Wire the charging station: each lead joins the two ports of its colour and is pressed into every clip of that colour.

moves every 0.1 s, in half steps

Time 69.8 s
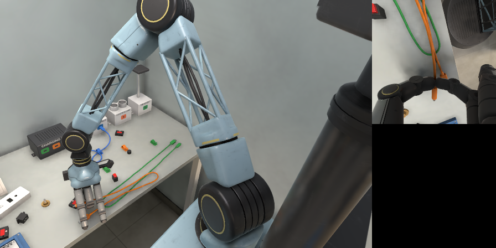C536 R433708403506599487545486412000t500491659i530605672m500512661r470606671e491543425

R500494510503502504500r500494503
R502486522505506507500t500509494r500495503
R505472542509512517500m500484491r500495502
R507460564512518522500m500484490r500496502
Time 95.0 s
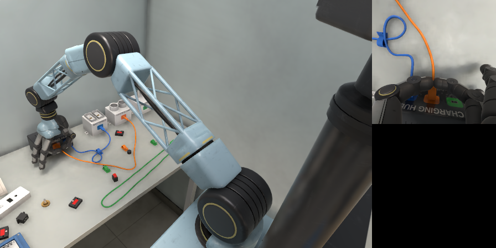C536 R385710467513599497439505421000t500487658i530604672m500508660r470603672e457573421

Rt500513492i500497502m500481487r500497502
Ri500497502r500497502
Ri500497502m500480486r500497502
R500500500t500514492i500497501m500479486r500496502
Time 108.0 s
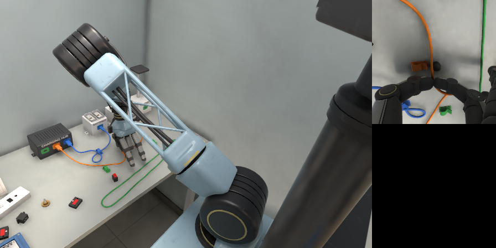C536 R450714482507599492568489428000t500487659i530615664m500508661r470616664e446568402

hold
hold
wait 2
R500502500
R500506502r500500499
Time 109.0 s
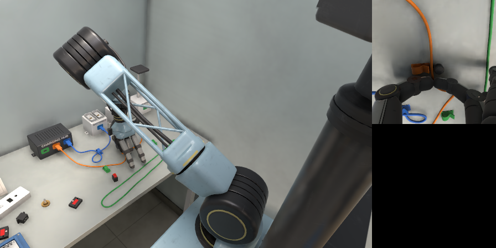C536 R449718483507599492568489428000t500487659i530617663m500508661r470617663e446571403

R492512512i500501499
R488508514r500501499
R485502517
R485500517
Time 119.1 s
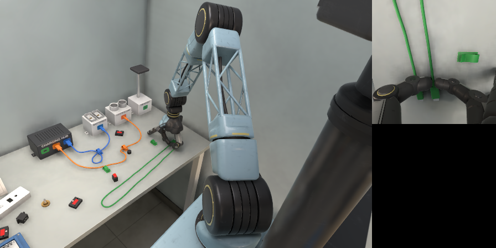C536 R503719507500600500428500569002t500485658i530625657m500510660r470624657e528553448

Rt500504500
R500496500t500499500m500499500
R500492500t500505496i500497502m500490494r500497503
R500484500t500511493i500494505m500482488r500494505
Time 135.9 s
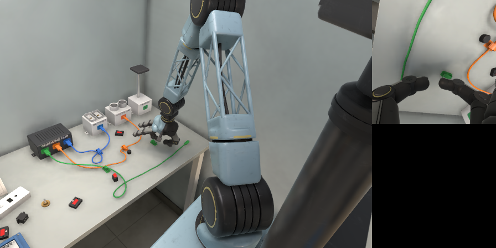C536 R495706496490596526406483528018t500479657i530624657m500519660r470625657e522535431

R577514536483524497500e573522538
R583516537479526495500e576530542
R588518540475526494500e580536543
R584518539473524494500e574542542
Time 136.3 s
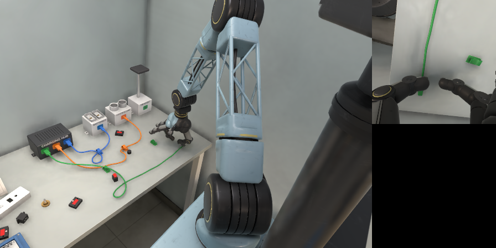C536 R512710503497599511412492547018t500479657i530624657m500519660r470625657e537541440

R568514533475522496500e559540537
R548508522483516497500e539530526
R529504513489508498500e521518517
R511502504
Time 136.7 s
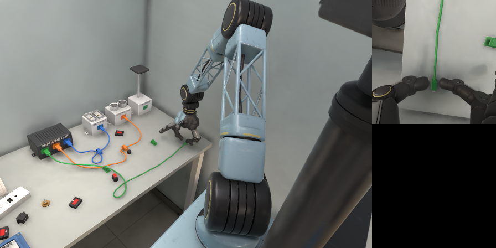C536 R522711507500600500417500555018t500479657i530624657m500519660r470625657e547547445

hold
hold
hold
R498508502
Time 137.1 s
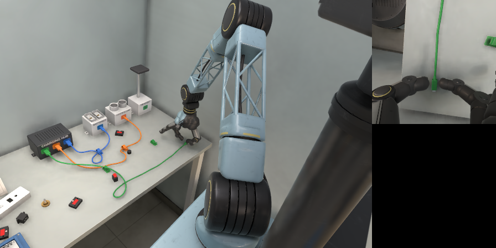C536 R522712507500600500417500555018t500479657i530624657m500519660r470625657e547548446

R497516505500502500500
R497524505
R499526504
R500524502
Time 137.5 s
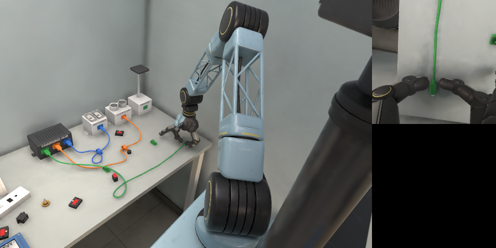C536 R521717508500600500417500556018t500479657i530624657m500519660r470625657e546551448

R500520502
R500512500
R500508500
hold
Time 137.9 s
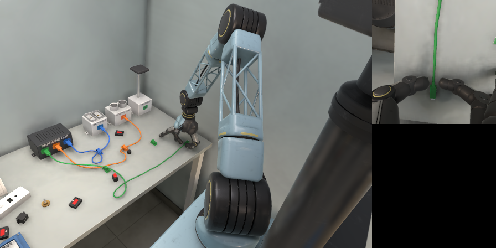C536 R521719509500600500417500556018t500479657i530624657m500519660r470625657e546553450

hold
Rt500502500m500498500
Rt500505500m500495500
hold
Rt500504500m500495500
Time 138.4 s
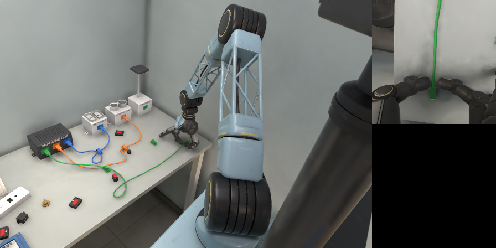C536 R521719509500600500417500556011t500482657i530624657m500516660r470625657e545553450

Rt500503500m500495500
Rt500503500m500495500
Rt500503500m500495500
Rt500504500m500495500
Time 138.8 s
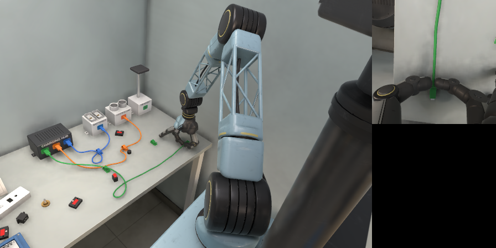C536 R521719509500600500417500556002t500485658i530624657m500510660r470625657e545553450

Rt500504500
R500496498t500499500m500499500
R500492498t500504497i500497503m500491494r500498502
R500484500t500509493i500494505m500483488r500494505
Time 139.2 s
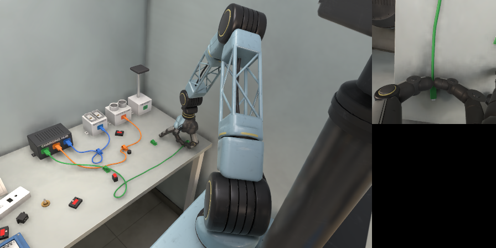C536 R521718508500600500417500556000t500486658i530624657m500508660r470625657e546552450

R500476500t500515491i500493506m500477484r500491508
R500464500i500492506r500492507
R500458500i500492506r500492506
R500464500i500492506m500477484r500492506
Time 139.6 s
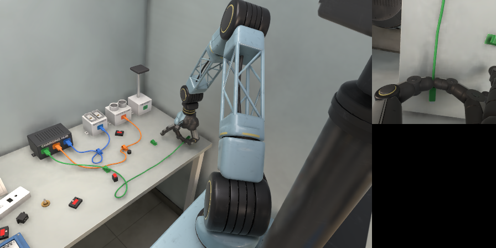C536 R521712508500600500417500556000t500487658i530615664m500508660r470615666e546548446

R500474500i500492505r500494504
Ri500492505m500476483
R500496500t500515490i500492505
Ri500492505r500502499
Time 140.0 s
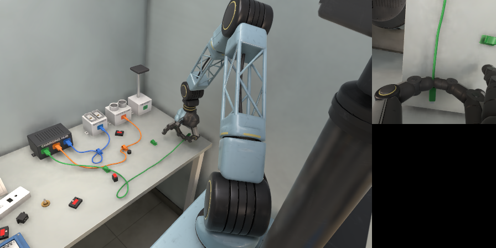C536 R521709508500600500417500556000t500487658i530606671m500508661r470605672e547546445

Ri500492504
R500498500i500493503
R500494502502498500500
R500484502i500496502
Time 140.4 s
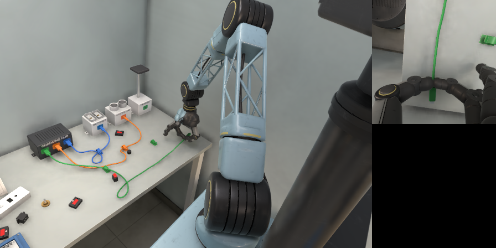C536 R521708509500600500417500556000t500487658i530597675m500508661r470606671e547546444

R503470504506494501500
R505454505508492501500
R507436507512490500500
R508422511516488501500
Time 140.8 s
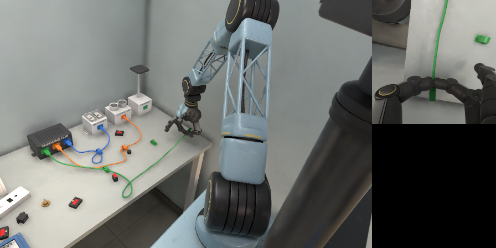C536 R522699510500600506414496551000t500487658i530594677m500508661r470607671e548539438

R510408512518484501500
R512398514520482501500
R511396514520482499500
R511396514520482499500
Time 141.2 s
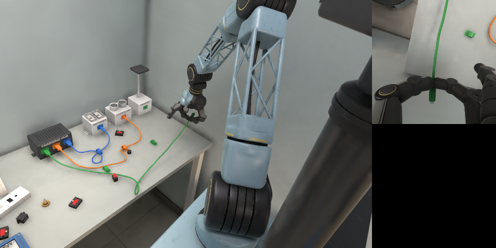C536 R524679513498598520409490539000t500487658i530594677m500508661r470607671e551527424

R509404515518480497500
R505416519518480497500
R494440523513478496500
R488462526509476494500
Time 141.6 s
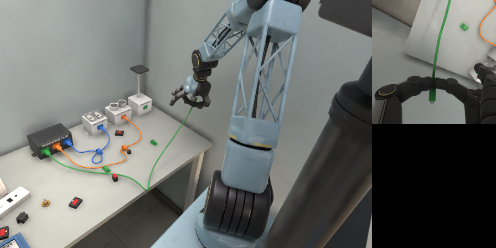C536 R525662517496595532404488524000t500487658i530594677m500508661r470607671e553519412

R477488530503472493500e515512516
R471510535499470492500e516528538
R462534539495468493500
R454548540491466493500
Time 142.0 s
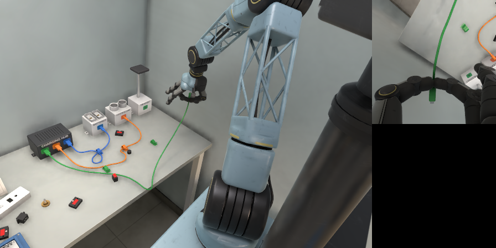C536 R519663524495595530400493503000t500487658i530594677m500508661r470607671e556524419

R452556540491466493500
R454556540491466493500
R452556540491464493500
R452554542491464493500
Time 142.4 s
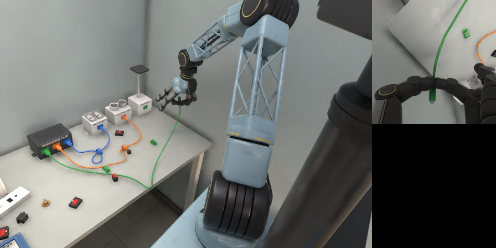C536 R509674532493597521402498478000t500487658i530594677m500508661r470607671e557537435

R454556542489464494500
R452554540489464494500
R454554540491466495500
R452554540491466495500
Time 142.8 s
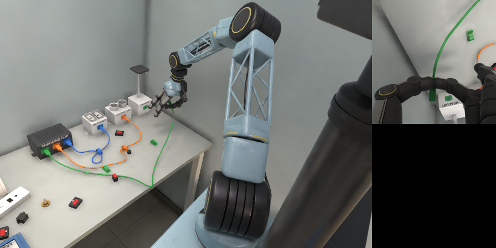C536 R500686541493599511411499454000t500487658i530594677m500508661r470607671e555554450

R452556540489466496500
R452556542489466496500
R454554540491470495500
R456550538491474495500
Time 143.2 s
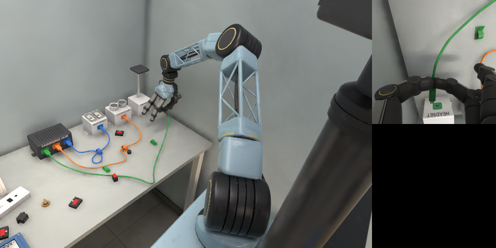C536 R490697549495600502425497434000t500487658i530594677m500508661r470607671e548573462

R457546536491480497500
R459544535493484497500
R465538532496490499500
R468532528496496499500
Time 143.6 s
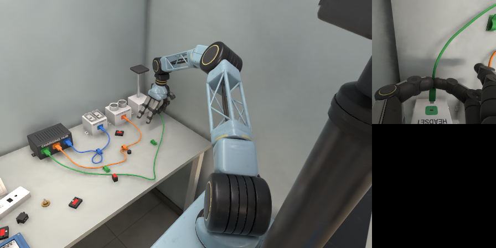C536 R482706556497600495433494426000t500487658i530594677m500508661r470607671e538591468

R477524522
R483520517498500498500
R488512510
R491508508
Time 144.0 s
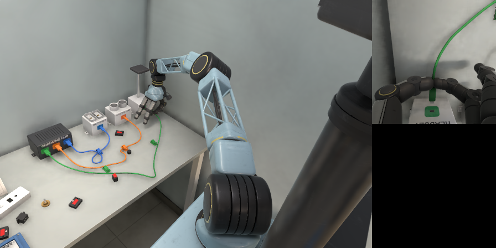C536 R478711560498600492433493426000t500487658i530594677m500508661r470607671e532601470

hold
hold
hold
hold
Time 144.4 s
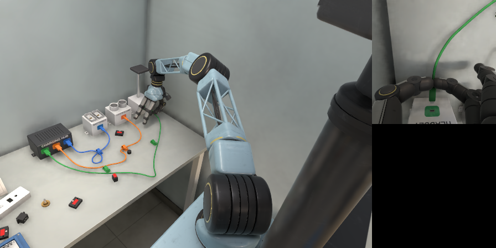C536 R478711560498600493433493426000t500487658i530594677m500508661r470607671e531601470

R495500505498500500500
R487500508498498500500
R484500511496498499500
R486498511
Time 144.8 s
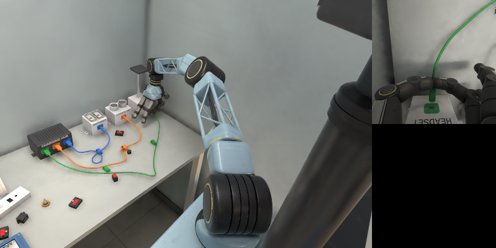C536 R475711562498600490434492425000t500487658i530594677m500508661r470607671e528605471

R488498512
R489500510
R493500507
R494500503
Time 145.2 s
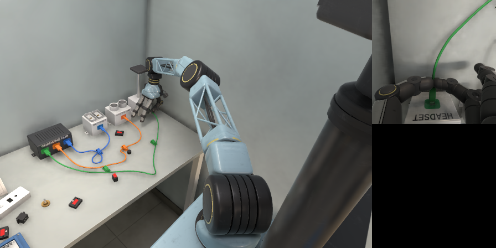C536 R473711564498600490434492425000t500487658i530594677m500508661r470607671e524609471

R496502503
R494504503
R494502503
R494498503
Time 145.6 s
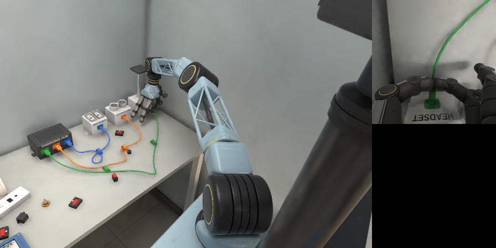C536 R473711564499600490434492425000t500487658i530594677m500508661r470607671e523611471

hold
hold
R498498500
R501498496
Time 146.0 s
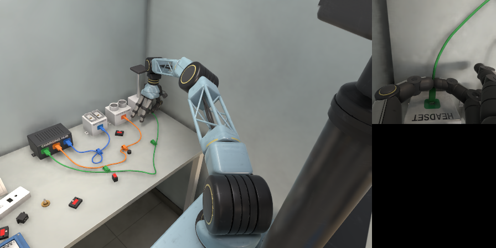C536 R473711564498600490434492425000t500487658i530594677m500508661r470607671e523611471

hold
R500498498
R496498503
R493498505
